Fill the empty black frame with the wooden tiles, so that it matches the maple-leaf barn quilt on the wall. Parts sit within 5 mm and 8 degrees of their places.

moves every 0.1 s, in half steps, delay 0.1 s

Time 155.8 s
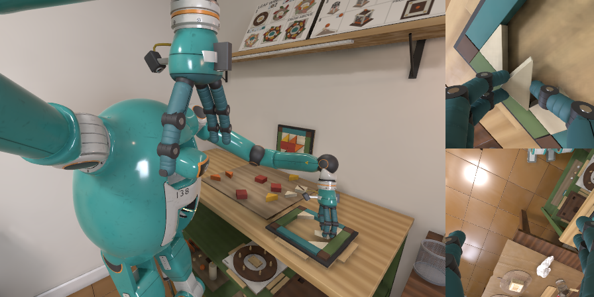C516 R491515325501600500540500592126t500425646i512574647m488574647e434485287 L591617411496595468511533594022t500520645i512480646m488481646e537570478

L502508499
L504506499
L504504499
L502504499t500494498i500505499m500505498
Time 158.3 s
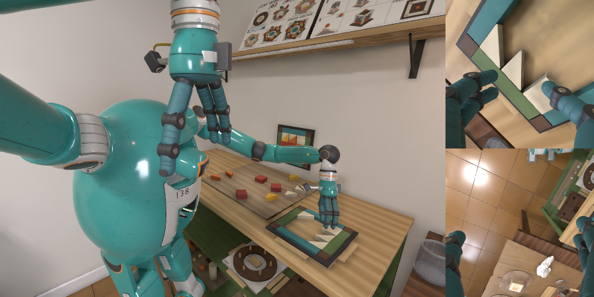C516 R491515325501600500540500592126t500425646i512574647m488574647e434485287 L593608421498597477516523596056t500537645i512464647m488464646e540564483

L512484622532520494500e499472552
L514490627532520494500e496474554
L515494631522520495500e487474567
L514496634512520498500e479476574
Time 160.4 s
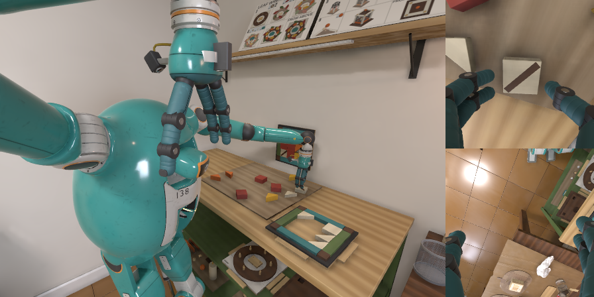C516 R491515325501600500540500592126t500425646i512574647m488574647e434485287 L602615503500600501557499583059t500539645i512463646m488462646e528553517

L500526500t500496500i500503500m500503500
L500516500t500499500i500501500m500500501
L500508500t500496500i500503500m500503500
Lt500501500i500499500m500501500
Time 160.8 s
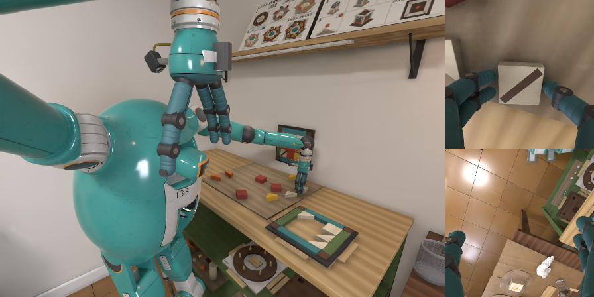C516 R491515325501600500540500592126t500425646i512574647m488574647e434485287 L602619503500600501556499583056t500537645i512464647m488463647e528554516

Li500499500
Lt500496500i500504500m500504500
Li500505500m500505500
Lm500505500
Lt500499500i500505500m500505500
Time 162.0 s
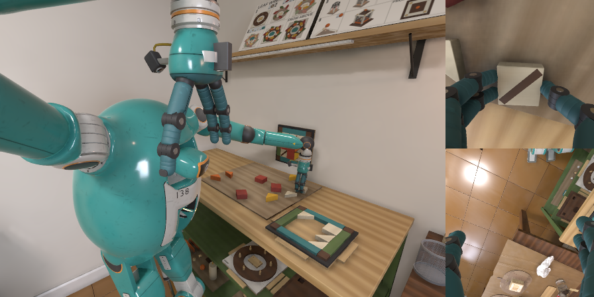C516 R491515325501600500540500592126t500425646i512574647m488574647e434485287 L602619503500600501556499583047t500532645i512468647m488468647e528554516

L500464500i500508499
L500458500
L500460500
L500468500
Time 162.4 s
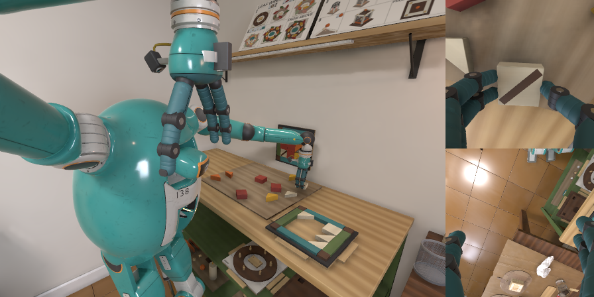C516 R491515325501600500540500592126t500425646i512574647m488574647e434485287 L601612503501600501556499583046t500532645i512468646m488468646e528551518

L499484498
Le497506499
hold
hold
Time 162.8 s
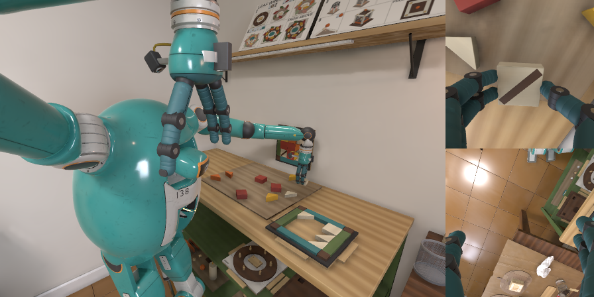C516 R491515325501600500540500592126t500425646i512574647m488574647e434485287 L601608503501600501556499583046t500532645i512468647m488468646e528550518

L494496481500514500500
L485490457503530501500
L474486429506548505500
L468486403506564506500
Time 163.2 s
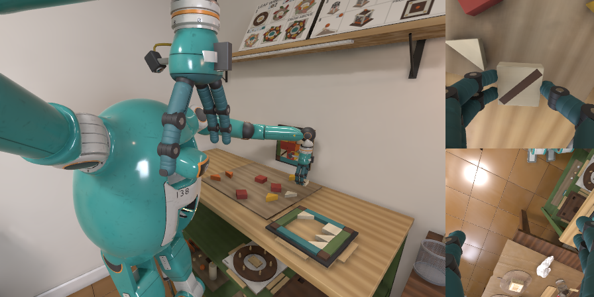C516 R491515325501600500540500592126t500425646i512574647m488574647e434485287 L600607498500600501565499576046t500532645i512468647m488468646e528550518

L462492390505572509500
L461496387504576511500
L460500383504578511500
L460502383504578511500
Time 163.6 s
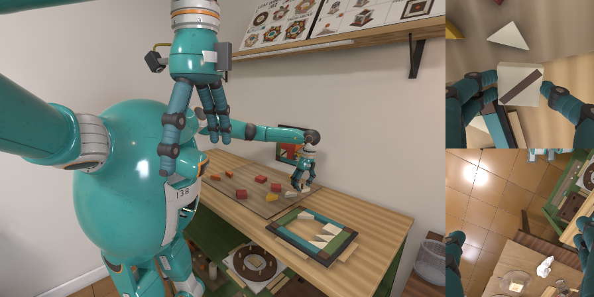C516 R491515325501600500540500592126t500425646i512574647m488574647e434485287 L592605475496600507595502532046t500532645i512468647m488468646e533551512

L460504383502578514500e537500436
L460504383501576516500e539488429
L460508383501576516500e537490422
L459512389499574517500e533492419
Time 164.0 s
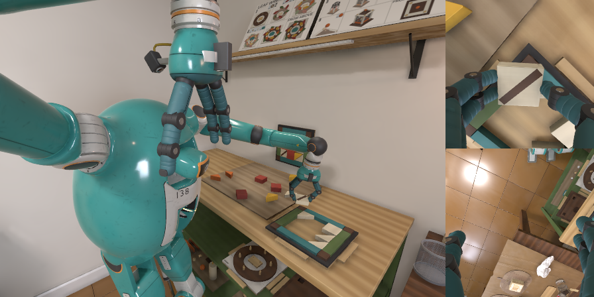C516 R491515325501600500540500592126t500425646i512574647m488574647e434485287 L583606449491599514596512474046t500532645i512468647m488468646e540551498

L464518402499564517500e526492423
L475516424498550513500e515498435
L481512445499536509500
L487510466499522504500
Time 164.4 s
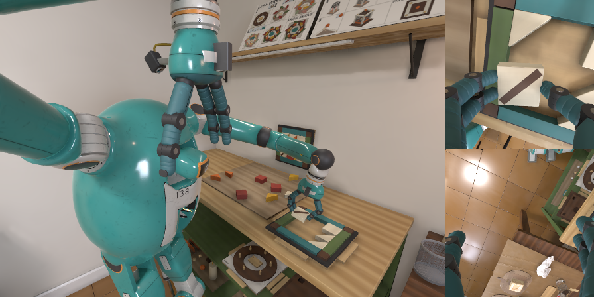C516 R491515325501600500540500592126t500425646i512574647m488574647e434485287 L575610427487597519568523430046t500532645i512468647m488468646e546550479

L495506485499510503500
L499502496
hold
hold
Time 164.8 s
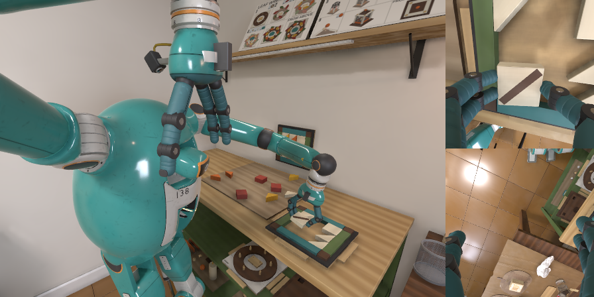C516 R491515325501600500540500592126t500425646i512574647m488574647e434485287 L573611423487597520562524425046t500532645i512468647m488468646e546551477

L473502502496500501500
L451506503494502502500
L465508502
L490510501498500501500
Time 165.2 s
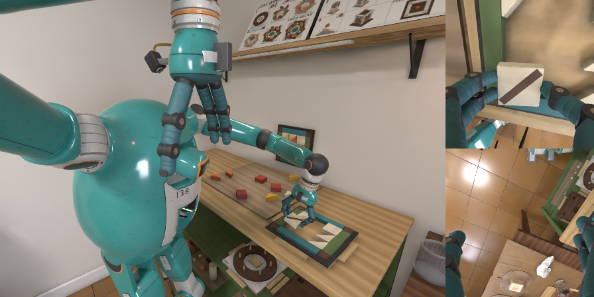C516 R491515325501600500540500592126t500425646i512574647m488574647e434485287 L567612424486598517561522424046t500532645i512468647m488468646e545552480

L500510500
L500512500
L500516500
L500520500
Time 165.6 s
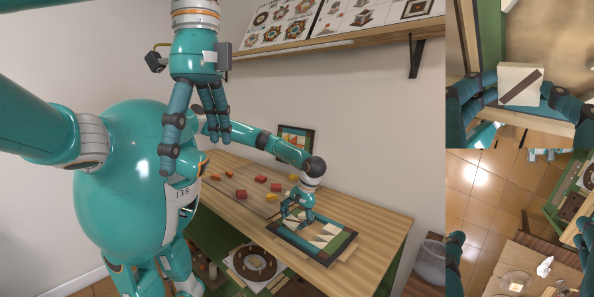C516 R491515325501600500540500592126t500425646i512574647m488574647e434485287 L567615424486598517561522424046t500532645i512468647m488468646e545554481

L500518500
L500512500
L497506499
L496504499
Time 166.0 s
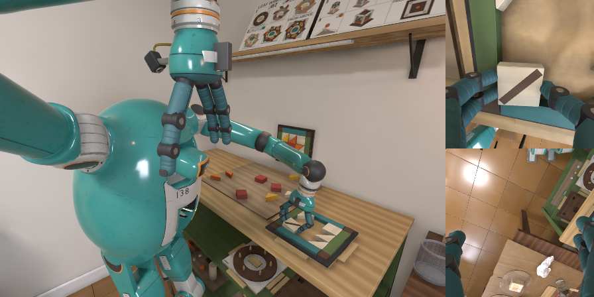C516 R491515325501600500540500592126t500425646i512574647m488574647e434485287 L567618424486598517561522424046t500532645i512468647m488468646e544555481

L496504499
L498504501t500492499i500507499m500506499
Lt500497500i500502500m500502500
Lt500501500i500499500m500499500
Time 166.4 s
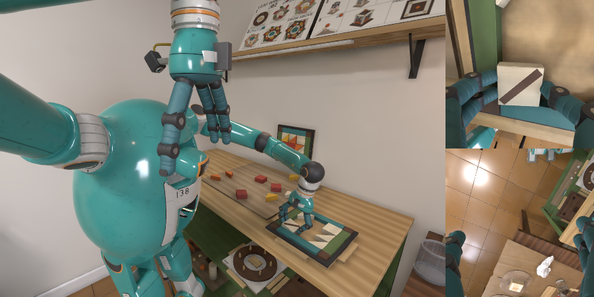C516 R491515325501600500540500592126t500425646i512574647m488574647e434485287 L566619424486598517561522424047t500532645i512468647m488468646e544555481

Lt500502500i500498500m500498500
Lt500502500i500497500m500497500
hold
Lt500501500m500499500
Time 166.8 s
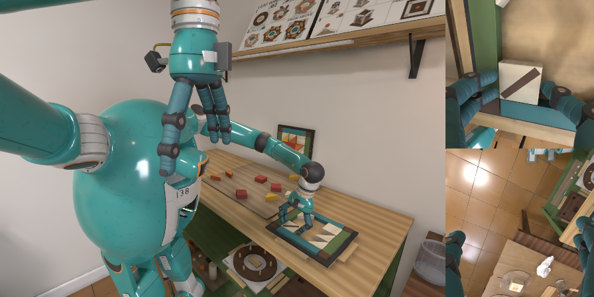C516 R491515325501600500540500592126t500425646i512574647m488574647e434485287 L566619424486598517561522424051t500534645i512466647m488466647e544555481

L499500503t500502500
L495500506
hold
hold
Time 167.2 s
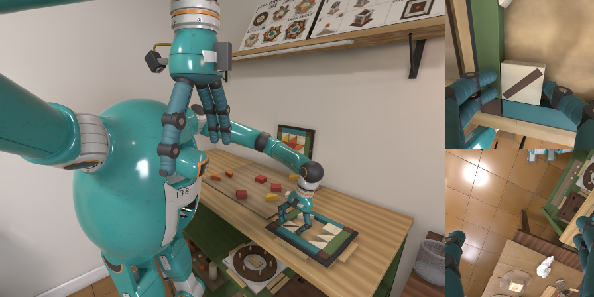C516 R491515325501600500540500592126t500425646i512574647m488574647e434485287 L565619424486598517561522424054t500536645i512465647m488465647e544555481

hold
L501494497
L503484497
L503464497
L501448504t500496500i500504500m500504500
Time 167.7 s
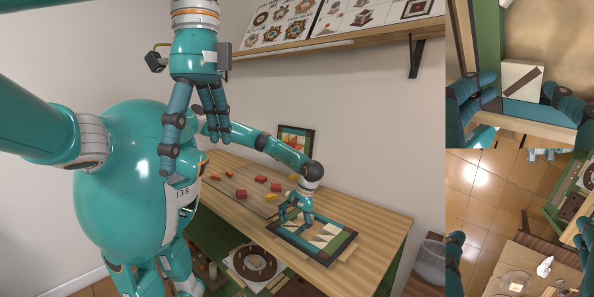C516 R491515325501600500540500592126t500425646i512574647m488574647e434485287 L566617424486598517561522424054t500536645i512465647m488465647e544555481

L495456525492504494500t500495500i500505500m500505500
L491474551481506487500t500495500i500505500m500505500
L486482584476512484500t500495500i500505500m500505500
L483480608476516484500t500495500i500505500m500505500
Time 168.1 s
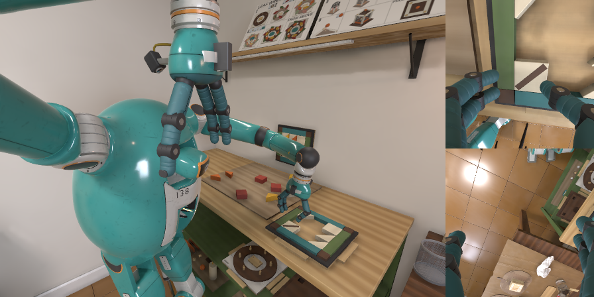C516 R492515325501600500540500592126t500425646i512574647m488574647e434485287 L564608431494599508559511420045t500532645i512469647m488470647e541548500

L482484604484516490500t500497499i500503499m500502499
L483490589493514498500t500494499i500505499m500505499
L490496562499510503500t500498500i500502500m500501500
L495502539501506502500t500495500i500504500m500504500
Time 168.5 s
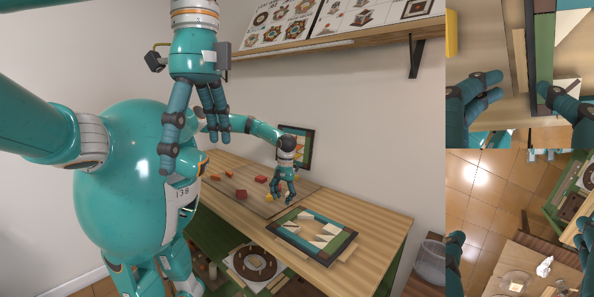C516 R491515325501600500540500592126t500425646i512574647m488574647e434485287 L561605450501600499551499414037t500528645i512473646m488473646e531541518

L499502517t500501501i500500501m500500501
L500500506i500499500
hold
Lm500499500
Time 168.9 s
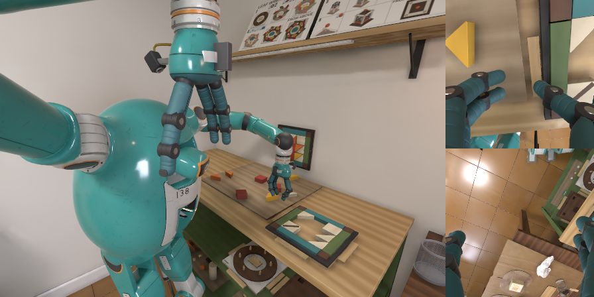C516 R491515325501600500540500592126t500425646i512574647m488574647e434485287 L560605456500600500548500412034t500526646i512475647m488475647e528538522

hold
Le497522499
Le491544499
Le489552497
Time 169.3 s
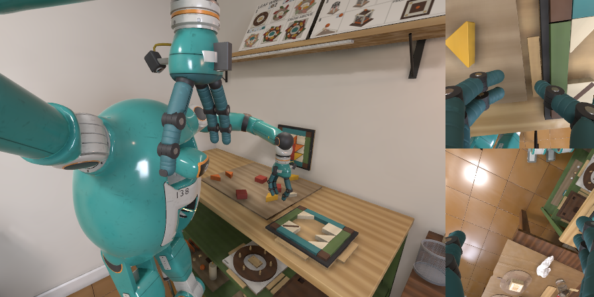C516 R492515325500600500540500592126t500425646i512574647m488574647e434485287 L560605456500600500548500412035t500526646i512474646m488474647e528540522

L502498499e487554493
Le489556491
Le488556487
Le488552487
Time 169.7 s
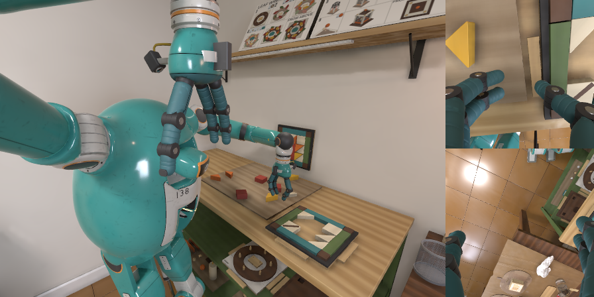C516 R491515325501600500540500592126t500425646i512574647m488574647e434485287 L561605456500600500548500412035t500527646i512474646m488474647e525552521

hold
hold
hold
L497500518500502500500
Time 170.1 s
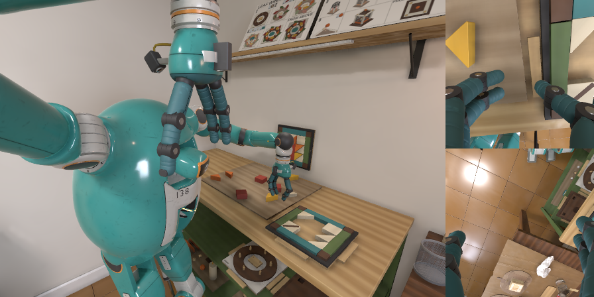C516 R491515325501600500540500592126t500425646i512574647m488574647e434485287 L560605456500600500548500412035t500527646i512474646m488474647e524558519

L493502540500506500500
L490506568499510498500
L485510588500514500500e442464564
L485512586500514500500
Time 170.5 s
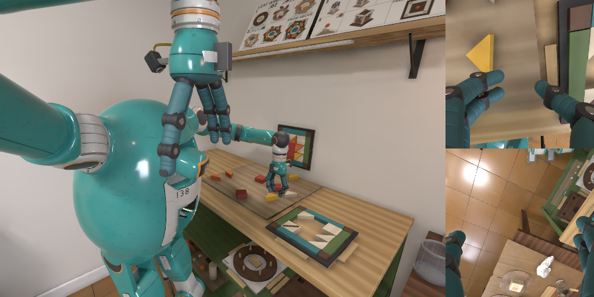C516 R491515325501600500540500592126t500425646i512574647m488574647e434485287 L558606470500600500542500409035t500527646i512474646m488474647e515552530

L489514572500512500500
L493512550500508500500
L495508531500504500500
L496504516
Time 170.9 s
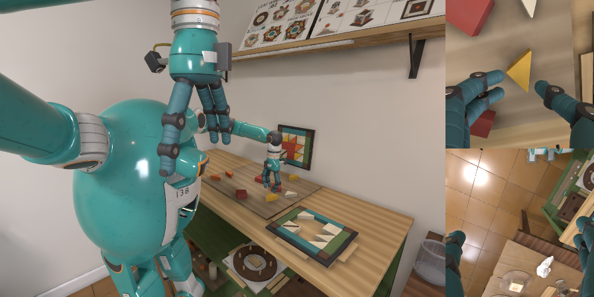C516 R491515325501600500540500592126t500425646i512574647m488574647e434485287 L556608481500600500535500406035t500527646i512474646m488474647e507546537

hold
hold
hold
L505500490502498499500
L507502481
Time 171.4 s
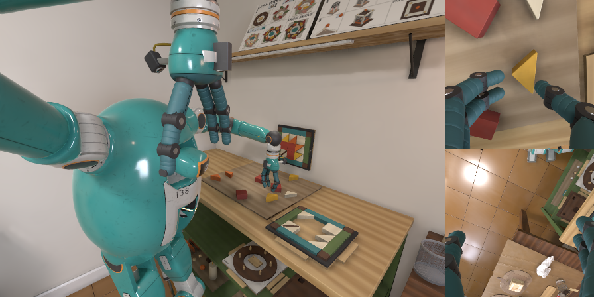C516 R491515325501600500540500592126t500425646i512574647m488574647e434485287 L556608482500600500535500406035t500527646i512474646m488474647e507546537

L504514486
L501528496
L500534500
L500534500t500499500
